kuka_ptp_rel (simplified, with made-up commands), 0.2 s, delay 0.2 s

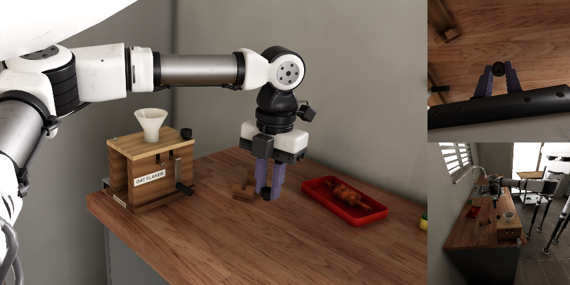R joints -29 103 90 89 77 90 -40, 770 -161 900, 0 -1 -100, -36 -93 1, 22. Torso joints 550. Base. Camera 102 -248 1261, 89 26 -38, 30 -95 5

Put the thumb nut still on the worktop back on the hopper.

PTP_REL {A1 -6.60, A2 2.87, A3 -1.36, A4 2.50, A5 -3.03, A6 -0.08, A7 -14.27}
GRIP(0.0)
